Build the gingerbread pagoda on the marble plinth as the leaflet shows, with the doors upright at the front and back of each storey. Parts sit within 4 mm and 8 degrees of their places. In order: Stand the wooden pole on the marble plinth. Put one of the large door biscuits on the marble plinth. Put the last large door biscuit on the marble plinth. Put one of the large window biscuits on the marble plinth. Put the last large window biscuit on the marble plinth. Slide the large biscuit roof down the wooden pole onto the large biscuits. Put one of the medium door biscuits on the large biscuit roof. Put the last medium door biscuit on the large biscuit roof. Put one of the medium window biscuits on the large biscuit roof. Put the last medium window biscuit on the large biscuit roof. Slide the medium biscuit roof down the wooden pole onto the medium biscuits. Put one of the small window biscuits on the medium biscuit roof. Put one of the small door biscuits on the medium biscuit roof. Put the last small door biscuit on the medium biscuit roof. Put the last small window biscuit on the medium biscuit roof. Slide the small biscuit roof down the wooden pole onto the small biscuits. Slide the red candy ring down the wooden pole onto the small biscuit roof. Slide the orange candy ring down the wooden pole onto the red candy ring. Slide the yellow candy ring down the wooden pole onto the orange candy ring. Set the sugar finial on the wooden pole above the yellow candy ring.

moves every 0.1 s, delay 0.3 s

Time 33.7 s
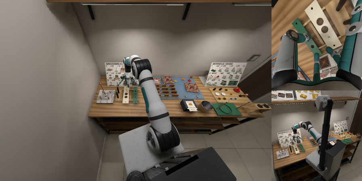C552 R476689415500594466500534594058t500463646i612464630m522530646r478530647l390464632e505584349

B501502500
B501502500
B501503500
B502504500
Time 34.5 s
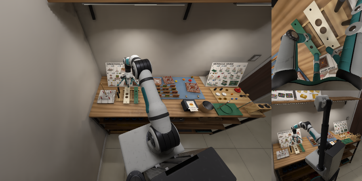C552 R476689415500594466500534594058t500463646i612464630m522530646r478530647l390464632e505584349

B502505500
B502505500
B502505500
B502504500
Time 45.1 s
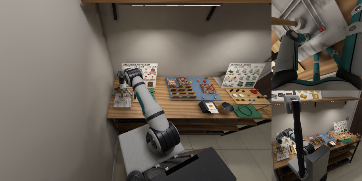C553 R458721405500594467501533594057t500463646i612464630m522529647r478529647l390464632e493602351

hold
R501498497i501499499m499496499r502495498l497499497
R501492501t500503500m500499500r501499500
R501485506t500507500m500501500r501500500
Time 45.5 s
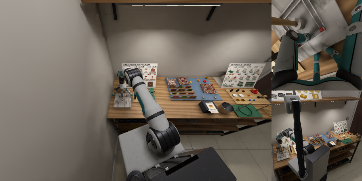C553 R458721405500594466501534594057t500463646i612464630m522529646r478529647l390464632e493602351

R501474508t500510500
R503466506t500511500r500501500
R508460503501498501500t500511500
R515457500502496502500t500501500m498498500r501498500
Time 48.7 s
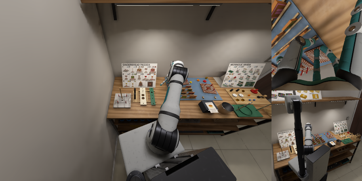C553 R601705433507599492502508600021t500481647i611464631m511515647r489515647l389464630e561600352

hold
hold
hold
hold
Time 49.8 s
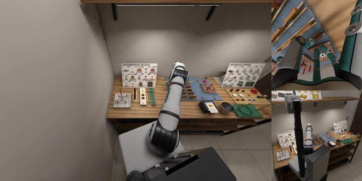C553 R605705434509599493502507600021t500481647i611464631m511515647r489515647l389464630e563603352

R498525497
R499520498
R500511498
R500503499
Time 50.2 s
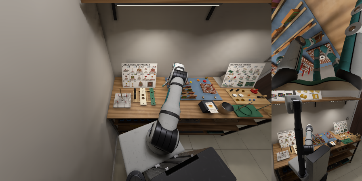C553 R605712434509599493500507600021t500481647i611464631m511515647r489515647l389464630e563608353

hold
hold
R499499498t500502500i502499498m499498500r502498500l499500499
Rt500506500m497495500r504495500
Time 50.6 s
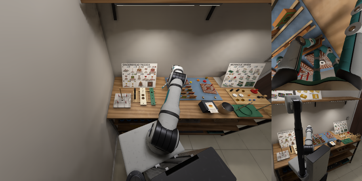C553 R605716434509599493500507600021t500481647i611464631m511515647r489515647l389464630e563610353

hold
Rt500506499m496495499r504494499
Rt500506499m496495499r504494499
Rt500505500m496495500
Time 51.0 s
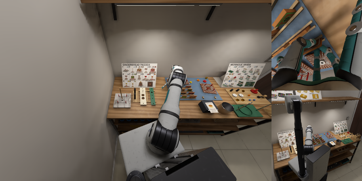C553 R605716434509599493500507600013t500486647i612464630m509512647r492512647l390464631e563610353

Rt500501500m499498499r501498499
Rt500507495i499500501m495494495r505493495l499500499
Rt500515490i496501503m492489491r509488491l502501501
Rt500519486i493502506m489486488r512485487l505501504
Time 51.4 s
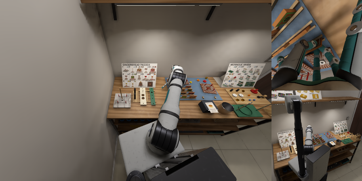C552 R605716434509599493500507600006t500489648i613464629m507509648r493509648l390464632e563610353

Rm490487489r511486488l506502504
Rt500518488i494502505r511485489l504501503
Ri494502505m490487490l502501502
Ri494502505
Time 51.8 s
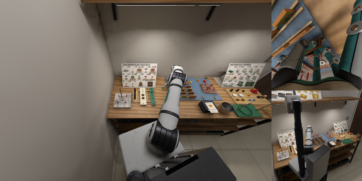C553 R605716434509599493500507600003t500490646i607465634m506508646r494507647l397466638e563610353

Ri494502504
R499497499i498501502l501500500
R499490499
R499480498500498500500i498501501r511485488l502501501
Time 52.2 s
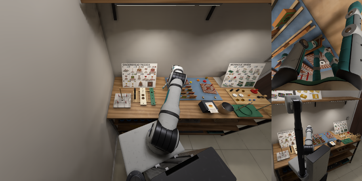C553 R605716434509599493500507600003t500490646i600467640m506508646r494507647l400467640e563610353

R498470497501490501500i498501501l505502503
R494464494501481502500
R487461489501474503500i497501502l505501503
R479461483501470503500
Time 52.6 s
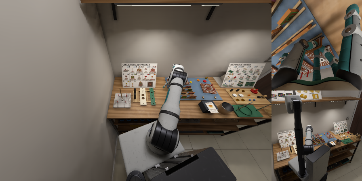C553 R605709434509599494494506600003t500490646i597469641m506508646r494507647l402468641e563603352

R470465476501468503500
R462470470501468502500
R455477465501469502500
R450482461501469502500
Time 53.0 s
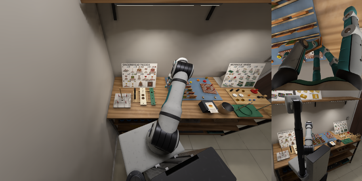C553 R598695429506600499459504591003t500490646i595469643m506508646r494507647l407469644e560587348

R447487459501468502500
R447490458501468501500i500500499m490488491
R447493459501468501500
R448496459501468501500i499500500
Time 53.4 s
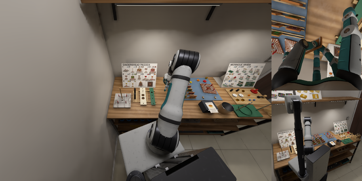C552 R579686414504600503422501562003t500490646i594470643m506508646r494507647l407469644e551565337

R449498460501468501500i496501502
R449500461502468501500
R450502463502468501500
R452504464502468501500
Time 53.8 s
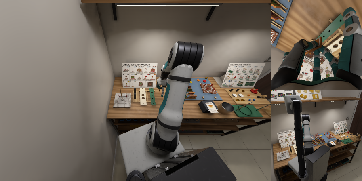C552 R556684397501600507402499519003t500490646i594470643m506508646r494507647l407469644e541551324

R453505465501468501500
R454505466502468501500
R454506468502469501500
R454506470502469501500
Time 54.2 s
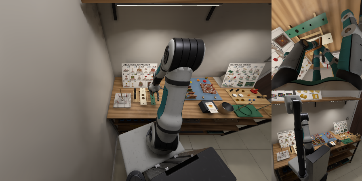C552 R535686382497600509404499472003t500490646i590471645m506508646r494507647l407469644e533544315

R454506473502468501500
R454507476502468501500
R452508481502468502500
R450509486502469502500
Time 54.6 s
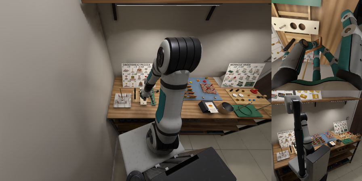C552 R513689368491599510431501427003t500490646i590471645m506508646r494507647l407469644e525540308

R450510496502472502500
R451510506502477502500
R455510513501482501500
R460509516501487501500
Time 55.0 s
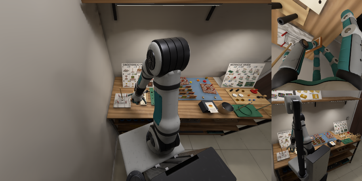C552 R491693362487599508470503405003t500490646i590471645m506508646r494507647l407469644e516542310

R465508518501490501500i499500500m490489491r512484487
R470507518500492502500
R474506517500494501500
R478505516501496501500
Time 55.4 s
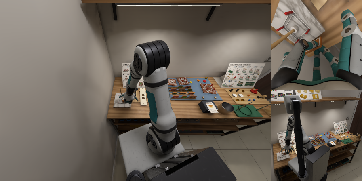C552 R476697367485599506490504401003t500490646i590471645m506508646r494507647l407469644e509547316

R487503509
R496500503500499501500
hold
hold
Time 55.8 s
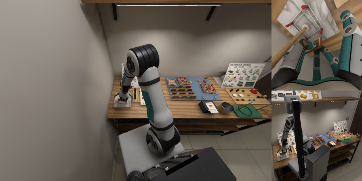C552 R464700374484599505498505400003t500490646i589471645m506508646r494507647l407469644e502553322

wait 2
R502500499
R503500499
hold
R502499500
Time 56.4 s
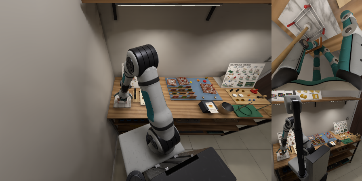C552 R464700374483598505499504400003t500490646i589471645m506508646r494507647l407469644e502553322

hold
hold
R501500500
R502502501501499500500
R502504502
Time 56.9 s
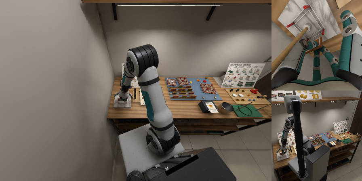C552 R465700374483598505499504400003t500490646i589471645m506508646r494507647l407469644e502553322

R502504501
R501503500
hold
R501500499
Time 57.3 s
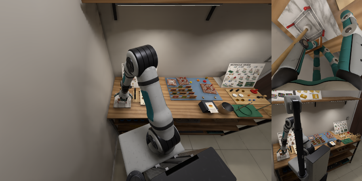C552 R465701375483598505500505400003t500490646i589471645m506508646r494507647l407469644e502554323

R502500499
R503501499m491489492r512484486
R503502500
R502503500
R500504500
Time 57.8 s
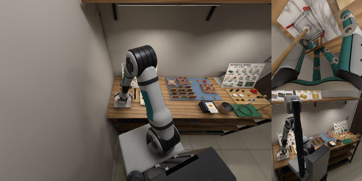C552 R465702375483598505500505400003t500490646i589471645m506508646r494507647l407469644e502555324

R500504499500500499500
R500505499500500498500
R500505499
R500505500500500499500
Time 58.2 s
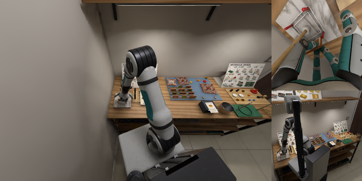C552 R465704375483598505500505400003t500490646i589471645m506508646r494507647l407469644e501555325

R501504499
R501505499
R501505499500500499500
R501505499
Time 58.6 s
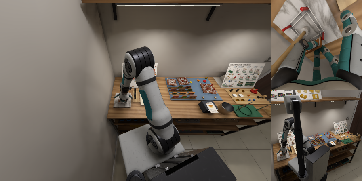C552 R465707375486599505500505400003t500490646i589471645m506508646r495507647l407469644e500557326

R501504499
R501505500
R501505500
R501504500
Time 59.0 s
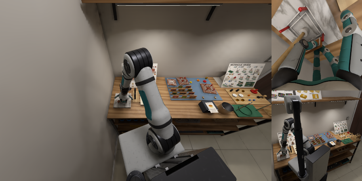C552 R465709375487599505500505400003t500490646i589471645m506508646r495507647l407469644e498559327

R501503500
R501503499500500499500
R501504499
R501502499500500499500
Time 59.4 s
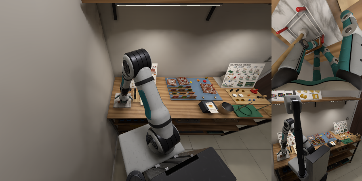C552 R464711375487599505500505400003t500490646i589471645m506508646r495507647l407469644e498560328

R501500499
hold
hold
Rt500515491m492492494r510487490
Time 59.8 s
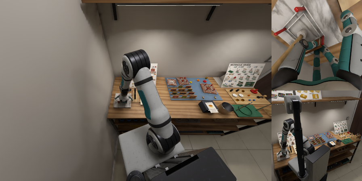C552 R464713375488599505500505400003t500490646i589471645m506508646r494507647l407469644e497561329

Rt500506497m497497498r504495497
Rt500499500m501500500r500501500
hold
Rt500499499m500500499r500500499
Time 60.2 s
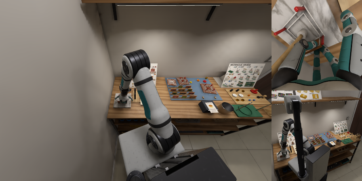C552 R464713375488599505500505400003t500490646i589471645m506508647r494507647l407469644e497561329

Rm500501499r500500499
Rt500498499m501502499r499502499
Rt500494500i507498497m503505500r496505500l494498497
Rt500493500i513496492l489497493
Rt500496501i513496492l486496490
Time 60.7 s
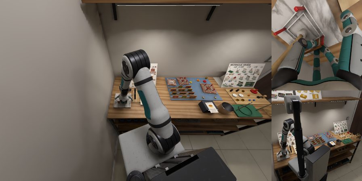C552 R464713375488599505500505400008t500487646i589471645m508509646r493509647l407469644e497561329

Rt500500501i513496491r499502500
Rt500501501i510497493l492498494
Ri508497494
Ri506498495l496499497
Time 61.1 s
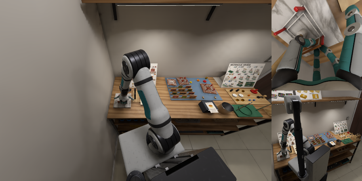C552 R464713375488599505500505400019t500481646i601467638m510514646r490514647l397467638e497561329

Rl496498496
R501498500t500499500m500501500l496498496
R501487499
R501475497i501500499
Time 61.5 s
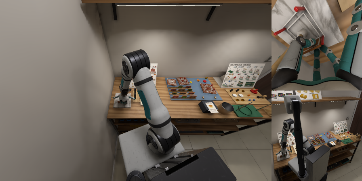C552 R464713375488599505500505400019t500482647i611464631m511514647r490514646l391465633e497561329

R505466490500503500500l497499497
R512462482499507500500
R527462475499512500500
R543465472499516499500
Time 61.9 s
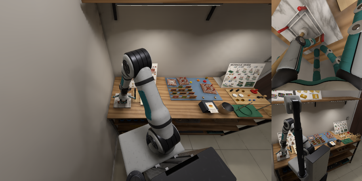C552 R464706374488599505499505400020t500481647i612464629m511515647r490514646l389464631e500555323

R555472476498520499500
R562480483498523499500
R565489494498527499500
R565495503498531499500
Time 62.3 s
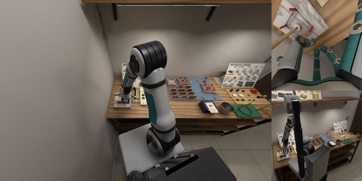C552 R478691364490599506480504402020t500481647i613464629m511515647r490514646l389464631e512542309

R563499511498533499500
R561502516499533499500
R559505520499532499500
R559507523498532498500
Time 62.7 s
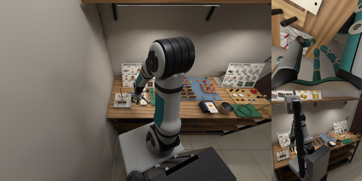C552 R504687362493599507442502419021t500481647i613464629m511515647r490514646l389464631e523539305

R559507525498533498500
R559507525499533499500
R559508526499533499500
R559508527499533499500
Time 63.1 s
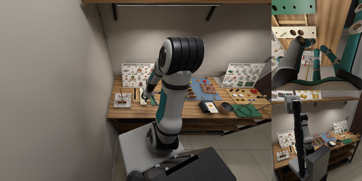C552 R525688370496600507414501449021t500481647i613464629m511515647r490514646l389464631e529541309

R558509528499532498500
R558509528499532498500
R558509528499533498500
R558509528499533499500
